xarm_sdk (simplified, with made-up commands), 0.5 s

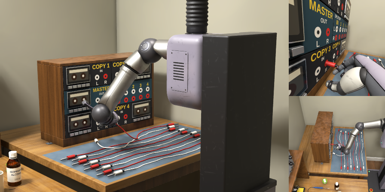R 594 -74 872, 73 -15 -67, -2 -98 21, 9, tips 13 24 104, 13 55 105, 6 36 62, -8 34 55. Base. Camera -802 1023 1334, 71 -68 -19, -69 -72 0
arm.set_servo_cartesian([594.4, -73.6, 872.2, 162.8, -45.7, 11.5])
arm.set_gripper_position(97)
arm.move_thumb(12.7, 23.9, 104.4)
arm.move_index(12.6, 55.2, 105.4)
arm.move_middle(5.6, 36.3, 62.3)
arm.move_ring(-8.4, 33.6, 55.2)
base.move(0.0, 0.0, 0.0)

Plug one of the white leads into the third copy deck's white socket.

arm.set_servo_cartesian([574.4, -31.7, 847.9, 175.4, -44.6, -8.9])
arm.set_gripper_position(144)
arm.move_thumb(12.7, 20.9, 104.4)
arm.move_index(12.6, 58.2, 105.4)
arm.move_middle(5.5, 36.5, 62.1)
arm.move_ring(-8.4, 33.6, 55.3)
